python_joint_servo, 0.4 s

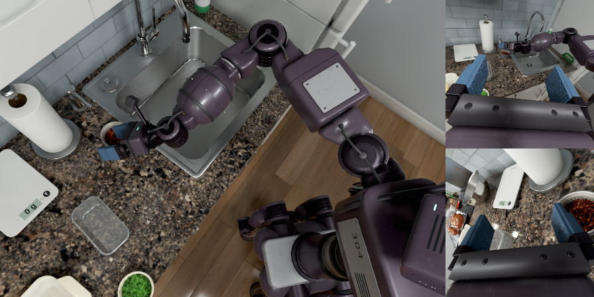R joints 65 83 -67 108 8 -43 -53, 726 -395 1050, 94 -7 -34, -25 -81 -53, 94. L joints 60 44 -2 129 -91 59 7, 509 87 1338, 28 -96 -7, -96 -28 1, 94. Torso joints 216. Camera 574 -70 1802, -18 -34 -92, -98 15 14
right.servo_j([1.130, 1.447, -1.170, 1.883, 0.143, -0.747, -0.925])
right.gripper.move(0.094)
left.servo_j([1.048, 0.762, -0.036, 2.245, -1.588, 1.036, 0.119])
left.gripper.move(0.094)
torso.move(0.216)

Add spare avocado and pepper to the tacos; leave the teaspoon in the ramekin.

right.servo_j([1.299, 1.315, -1.276, 1.811, 0.421, -1.219, -1.205])
